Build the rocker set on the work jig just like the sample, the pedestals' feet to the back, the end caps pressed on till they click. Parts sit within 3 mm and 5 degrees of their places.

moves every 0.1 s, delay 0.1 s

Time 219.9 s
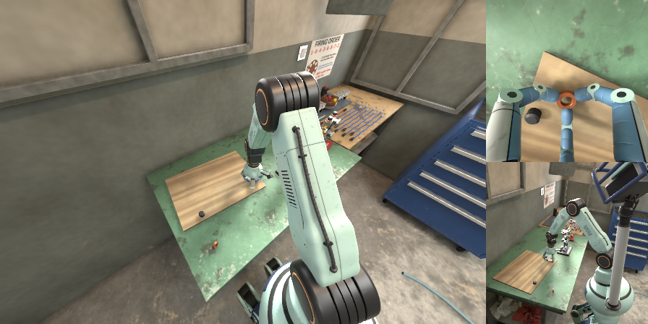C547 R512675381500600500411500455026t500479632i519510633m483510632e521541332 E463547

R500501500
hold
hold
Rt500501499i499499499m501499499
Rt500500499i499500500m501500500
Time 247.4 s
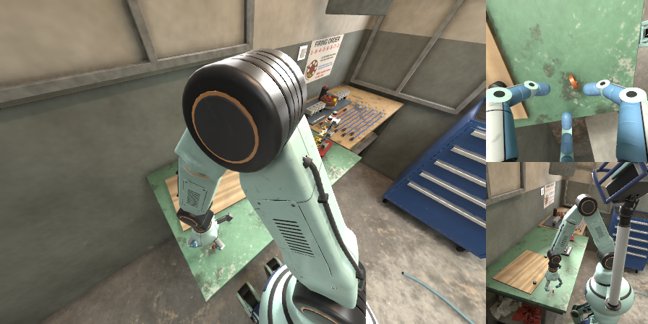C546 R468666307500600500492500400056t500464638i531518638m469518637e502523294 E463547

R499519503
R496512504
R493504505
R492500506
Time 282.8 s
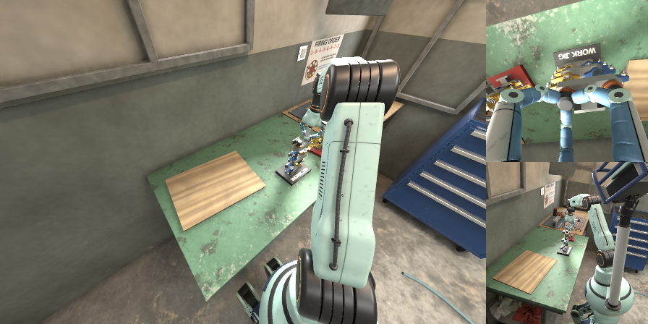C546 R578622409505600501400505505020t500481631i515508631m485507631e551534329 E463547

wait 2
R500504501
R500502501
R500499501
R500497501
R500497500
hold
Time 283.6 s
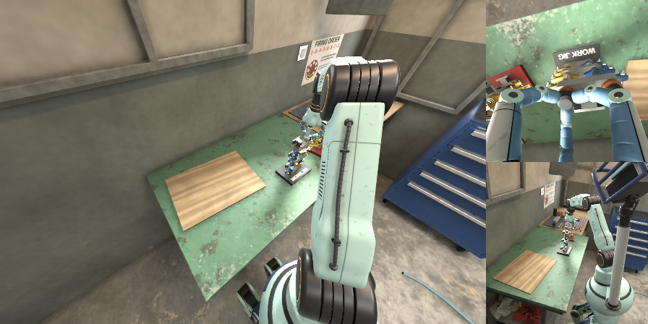C547 R578622409505600500400505505020t500481632i515508631m485507631e551534329 E463547

hold
Rt500504498i495497497m505497497
Rt500500499i499500500m501500500
Rt500498500i502501500m498501500
Rt500496500i503502500m496502500
Rt500491500i508505499m491505499
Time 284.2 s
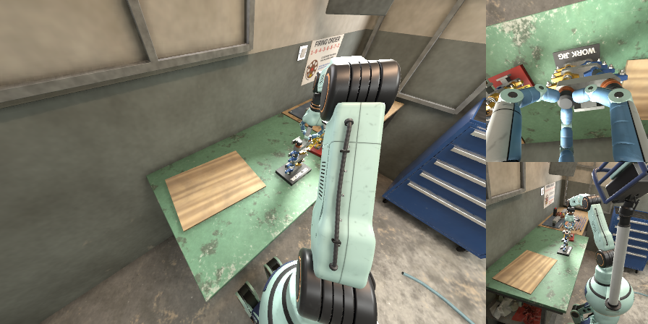C547 R578621409505600500400505505022t500479632i516509633m484508633e551534329 E463547

R500500500i508505500m492505500
Rt500496500i506504500
Ri502502501
hold
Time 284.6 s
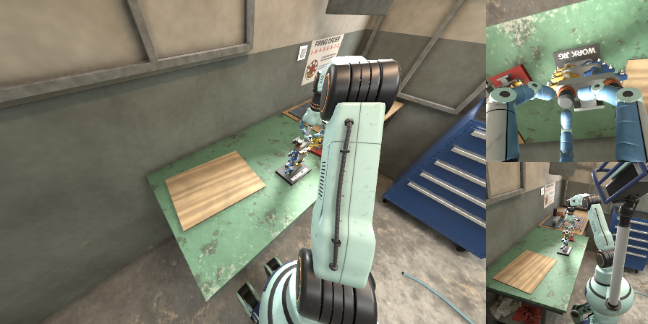C547 R578621409505600501400505505040t500471632i524513632m476513632e551534329 E463547

hold
R500489500
R501477498
R506470491
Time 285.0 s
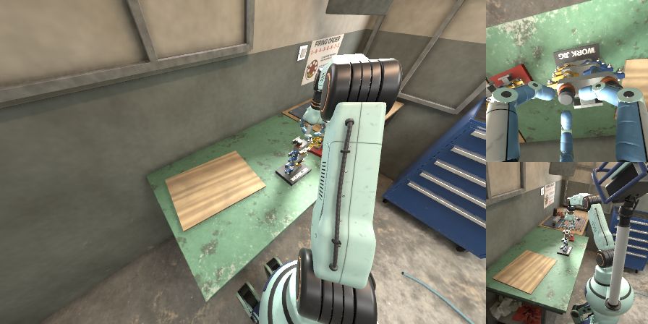C547 R578618409505600500400505505040t500472632i524514633m476514632e551533328 E463547

R513468484
R518470477
R519476474
R517482477
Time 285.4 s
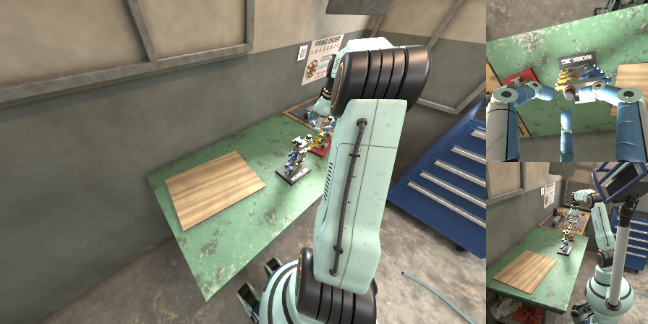C547 R584605401505600501400505505040t500472632i524514633m475514632e551527321 E463547

R513487483
R507493492
hold
hold
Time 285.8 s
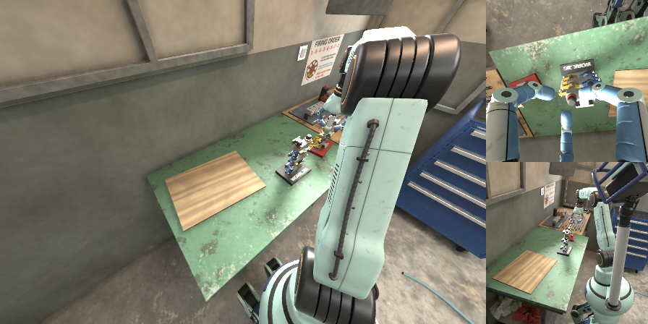C547 R589600395505600501400505505040t500472632i524514633m475514632e552524316 E463547

hold
hold
hold
hold
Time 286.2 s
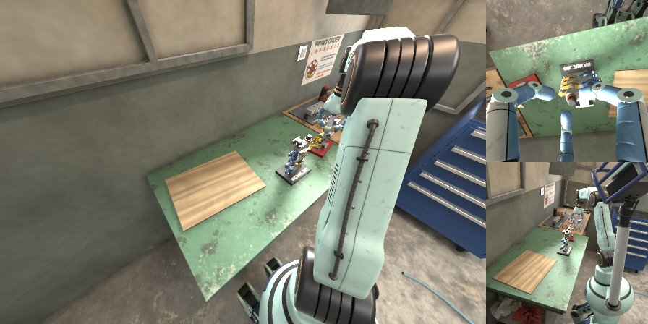C547 R589600395505600500400505505040t500472632i524514633m475514632e552524316 E463547

hold
hold
hold
hold
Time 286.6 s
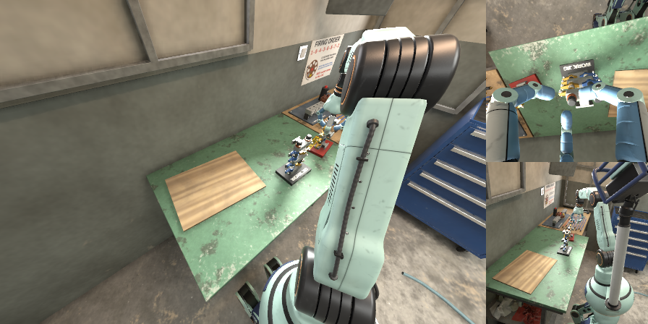C547 R589600395505600500400505505040t500472632i524514633m475514632e552524316 E463547

done
